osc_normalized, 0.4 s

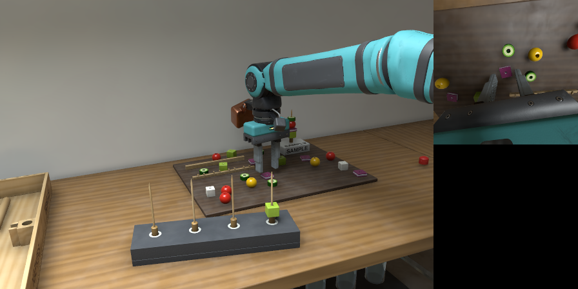R 729 323 44, 0 -1 -100, -42 91 0, 39. Base. Camera -182 475 419, 95 -3 -32, -4 -100 -5

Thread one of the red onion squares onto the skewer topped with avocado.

[-0.002, 0.002, -0.080, 0.000, 0.000, 0.000, 0.29, 0.000, 0.000, 0.000]
